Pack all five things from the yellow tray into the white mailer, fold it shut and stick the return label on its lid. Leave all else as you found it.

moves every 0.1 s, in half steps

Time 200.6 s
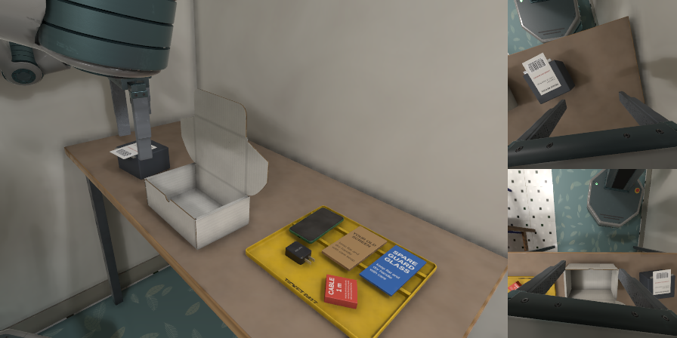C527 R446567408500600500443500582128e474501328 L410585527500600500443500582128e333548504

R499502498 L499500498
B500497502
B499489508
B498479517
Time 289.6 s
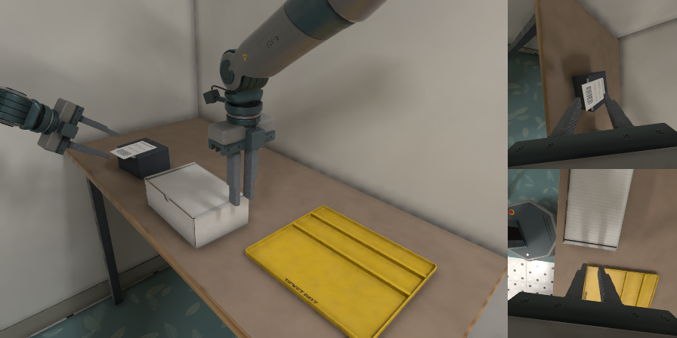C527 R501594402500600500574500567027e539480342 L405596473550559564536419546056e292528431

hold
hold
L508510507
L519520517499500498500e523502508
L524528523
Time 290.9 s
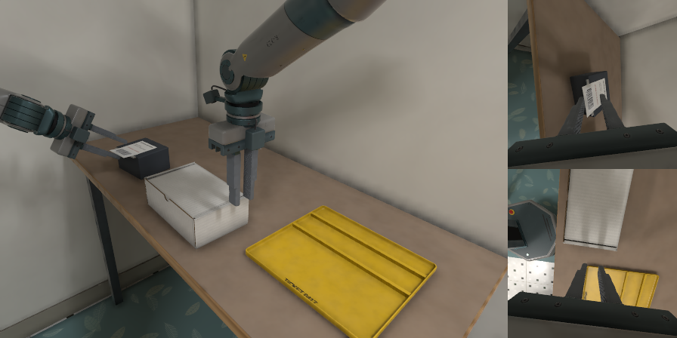C527 R501594402500600500574500567027e539479343 L409601477550559564536419546022e297530432

L499500498500500500463
hold
hold
hold
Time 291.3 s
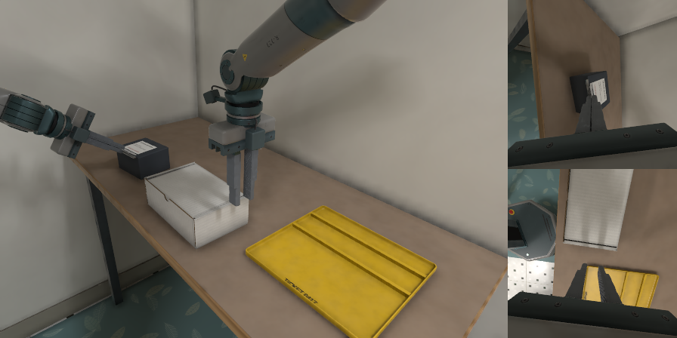C527 R501594402500600500574500567027e539479342 L409601477550559564536419546000e297530432

L499502498500500500500
hold
L499494498
L499480498
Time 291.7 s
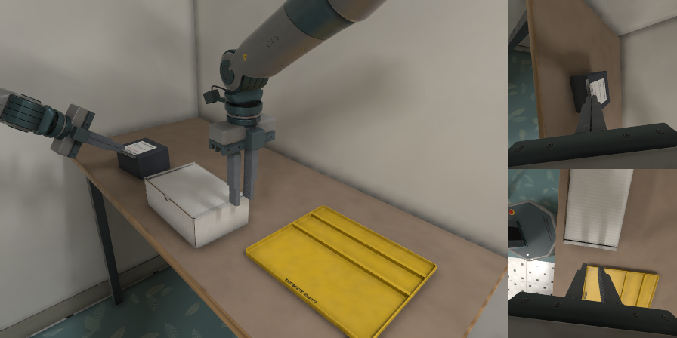C527 R501594402500600500574500567027e539479342 L409601477550559564536419546000e297530432

L499464498
L499452498
L499446498
L501436497
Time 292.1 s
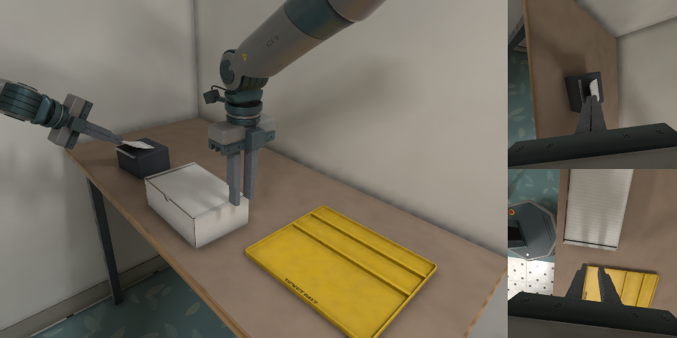C527 R501594402500600500574500567027e539479343 L409594477550559564536419546000e296526433

L499430498
L500420500
L499424498
L502434499e495460516
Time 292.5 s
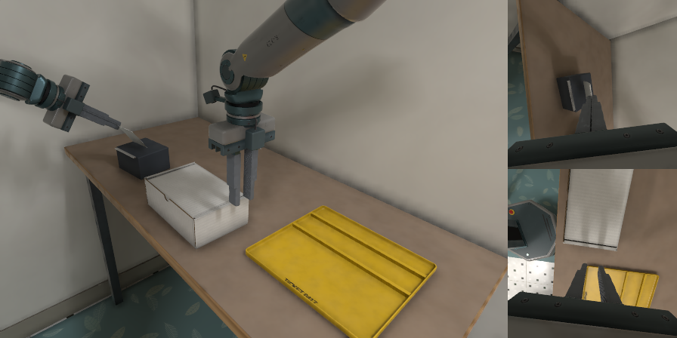C527 R501594402500600500574500567027e539479343 L409582477550559564536419546000e294521435

L501454497
L499472498
hold
L499496498
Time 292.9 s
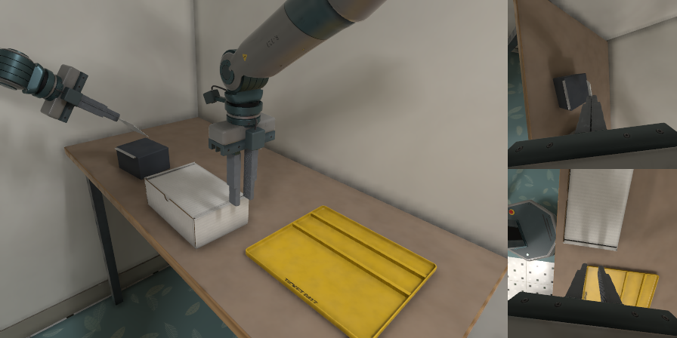C527 R501594402500600500574500567027e539480343 L409577477550559564536419546000e293517437

hold
hold
hold
hold
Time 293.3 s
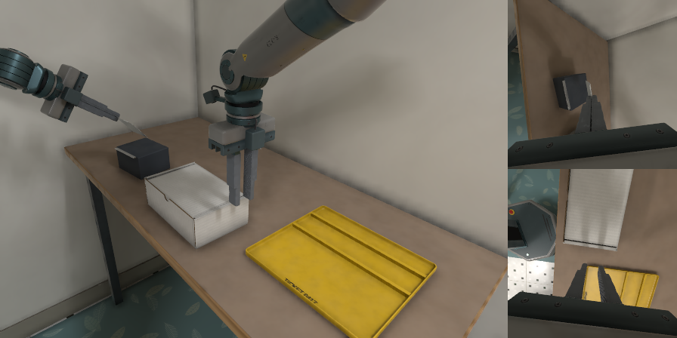C527 R501594402500600500574500567027e539479343 L409577477550559564536419546000e293517437

L501500497
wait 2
L518500483500502500500
L540500464500504500500
L567500440500506500500
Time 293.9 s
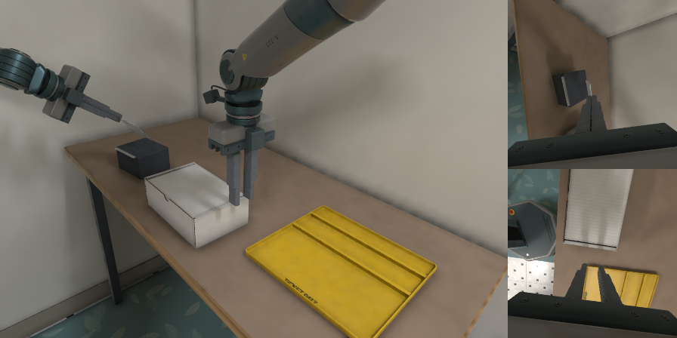C527 R501594402500600500574500567027e539479342 L413577475551559563537419546000e295518437

L586500425500506500500
L602500411500508500500e598540516
L608500406500508500500e611542514
L610500402500508500500e619542512
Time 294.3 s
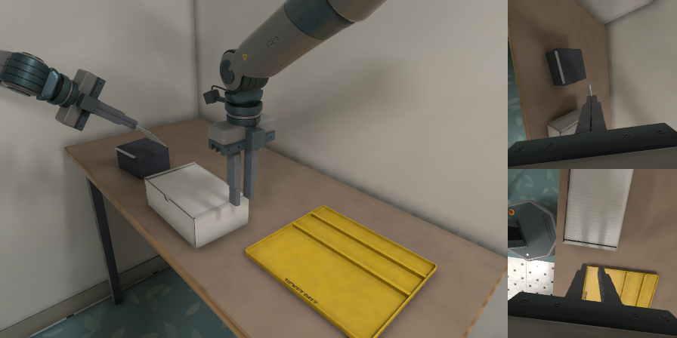C527 R501594402500600500574500567027e539480343 L429577461554559561538419545000e309524440

L612500401500510500500e622542505
L612500401500510500500e625540499
L612500401500510500500e629538492
L612500401500510500500e629536485
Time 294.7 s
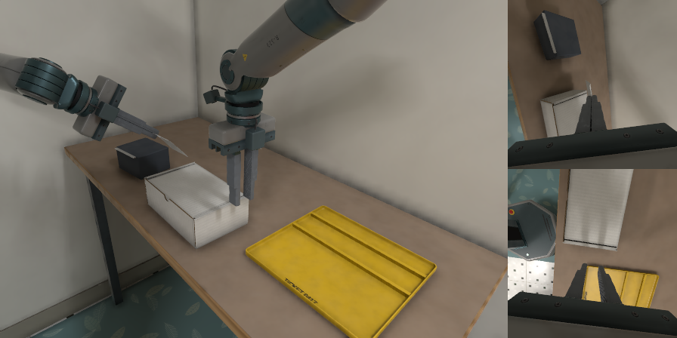C527 R501594402500600500574500567027e539480342 L447577446556559558541419543000e328531440

L610500402500508500500e631534480
L606500407502508499500e623530475
L595504415502508499500
L572516432
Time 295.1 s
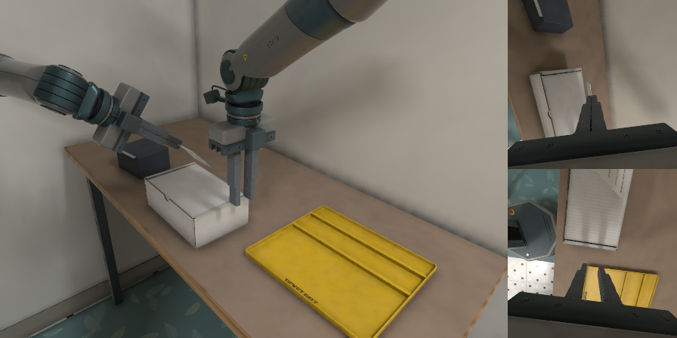C527 R501594402500600500574500567027e539480342 L463577432559559556543419540000e348536437

L549528452500504500500
L526540472
L511546487
L497548490
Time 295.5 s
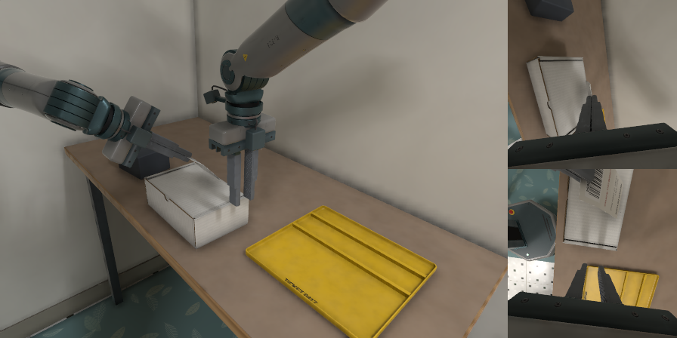C527 R501594402500600500574500567027e539480342 L468583428559559555543419540000e354540433

R495500503 L488550486
R482502517 L482548485
R466504537 L481546483
R446506562 L481546483e484520488
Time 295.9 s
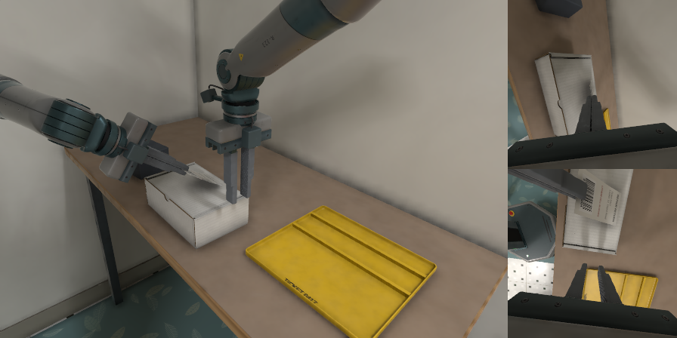C527 R498594405500600500574500567027e537480345 L466590425560559555543419540000e352544430

R428508584 L482548485e487518489
R415508598 L484548488
R407508604 L487546489
R409510603 L492532493
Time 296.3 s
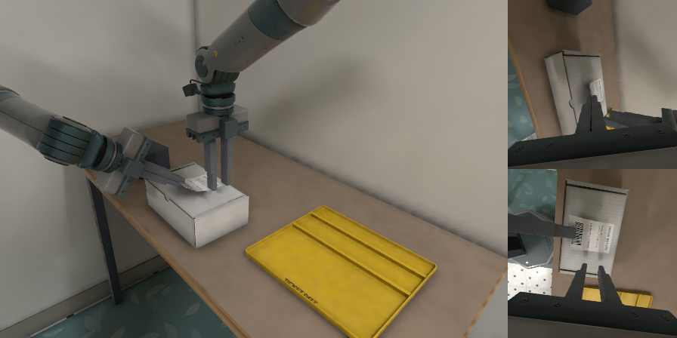C527 R485596421500600500574500567027e528483359 L464597424560559555543419540000e350548428

R414514596500500500500
R433526576
R453538551
R474544528
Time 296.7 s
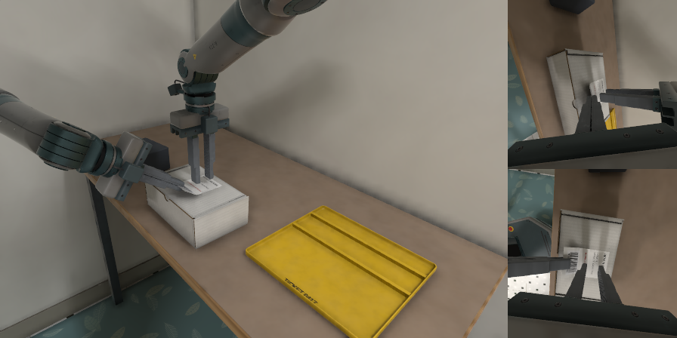C527 R475600432500600499574501567027e516489371 L464599423560559555543419540000e350549427

R488538511
R497526502
hold
R499510498
